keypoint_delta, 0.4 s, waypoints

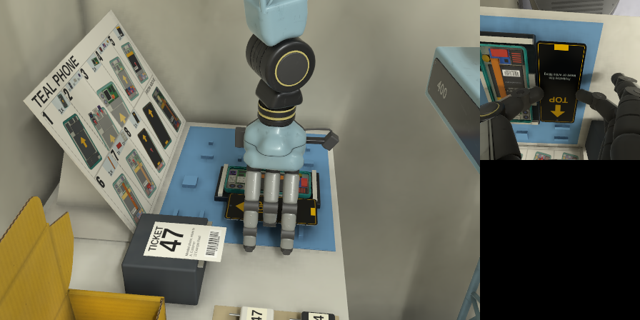R 65 581 730, 0 100 0, -9 0 -100, 55, tips 0 -40 165, 30 97 175, 0 38 167, -30 96 176. Camera 618, 1 55 83, 100 -2 0

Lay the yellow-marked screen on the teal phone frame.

R485496566501501484504501514t500505499i500497501m500493498r500498501
